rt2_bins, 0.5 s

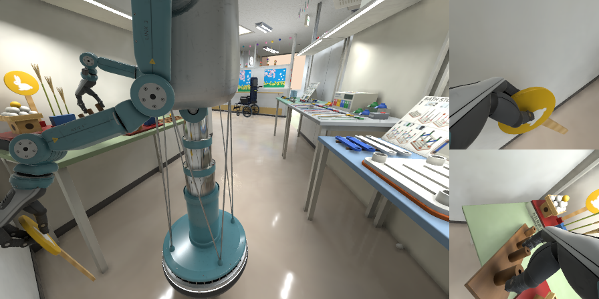R 543 -243 940, -28 -7 -96, 96 -1 -28, 78, tips 15 2 125, 21 95 127, 5 95 126. L 383 334 698, -10 -16 -98, -62 -76 19, 3, tips 16 -37 125, 22 -55 126, 5 -55 125. Base. Camera -63 673 1036, -7 -93 -37, -100 8 -1

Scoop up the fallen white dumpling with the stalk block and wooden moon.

0 128 128 128 128 128 128 87 128 128 128 128 128 128 128 128 128 128 128 128 128 128 128 255 128 128 128 128 129 127 128 128 128 137 125 128
